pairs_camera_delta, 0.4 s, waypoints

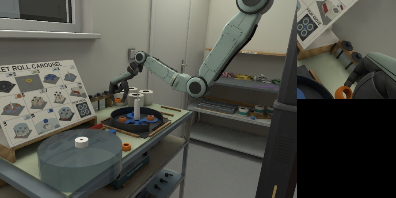R -167 -1 1264, -5 96 27, -99 -10 14, 18, tips 20 30 148, 20 83 149, 8 52 77, -14 51 69. Base. Camera 1342, 5 -96 -27

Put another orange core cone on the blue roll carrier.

position x=+67 y=+13 z=+2 rotation rx=-1.0 ry=+15.7 rz=+4.2 grip=-15 thumb thumb_x=+1 thumb_y=+16 thumb_z=-4 index index_x=+2 index_y=-16 index_z=-4 middle middle_x=+0 middle_y=+0 middle_z=-1 ring ring_x=+0 ring_y=+0 ring_z=-2 | base forward=+0 left=+0 turn_left=+0.0
